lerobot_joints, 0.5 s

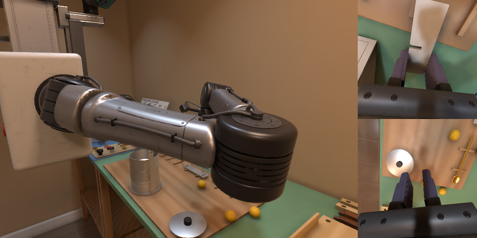R joints 70 68 -68 129 100 -84 -52, 379 -254 1098, -9 32 -94, 93 36 3, 20. L joints 73 29 -94 54 89 -78 -145, 633 273 892, -14 -1 -99, -16 99 1, 31. Torso joints 491. Base. Camera -31 -741 1331, 55 81 -21, 82 -57 -3
{"right_j1.pos": 69.7, "right_j2.pos": 67.5, "right_j3.pos": -67.6, "right_j4.pos": 128.5, "right_j5.pos": 100.1, "right_j6.pos": -84.1, "right_j7.pos": -52.2, "right_grip.pos": 21, "left_j1.pos": 73.5, "left_j2.pos": 28.8, "left_j3.pos": -94.3, "left_j4.pos": 54.2, "left_j5.pos": 89.4, "left_j6.pos": -78.3, "left_j7.pos": -145.3, "left_grip.pos": 33, "t1.pos": 490.9, "forward.pos": 0.0, "left.pos": 0.0, "turn_left.pos": 0.0}

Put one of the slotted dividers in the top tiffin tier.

{"right_j1.pos": 67.3, "right_j2.pos": 50.9, "right_j3.pos": -66.3, "right_j4.pos": 127.3, "right_j5.pos": 93.9, "right_j6.pos": -75.1, "right_j7.pos": -69.3, "right_grip.pos": 21, "left_j1.pos": 73.5, "left_j2.pos": 40.9, "left_j3.pos": -86.0, "left_j4.pos": 84.9, "left_j5.pos": 95.8, "left_j6.pos": -72.4, "left_j7.pos": -134.1, "left_grip.pos": 25, "t1.pos": 490.6, "forward.pos": 0.0, "left.pos": 0.0, "turn_left.pos": 0.0}
